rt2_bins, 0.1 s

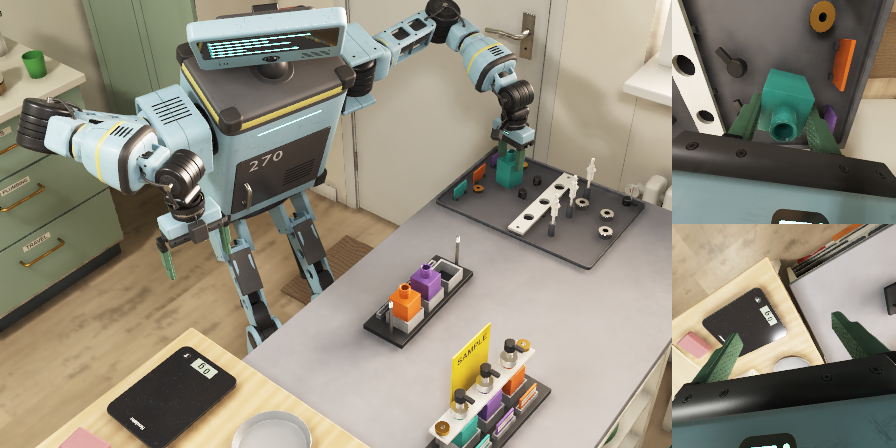R 403 -362 324, 0 0 -100, 0 100 0, 110. L 277 604 73, 1 1 -100, -100 -3 -1, 51. Base. Camera 1574 -738 1362, -67 40 -63, 55 83 -6

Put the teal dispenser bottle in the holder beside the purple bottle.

0 128 128 128 128 128 128 0 128 128 133 128 128 128 160 128 128 128
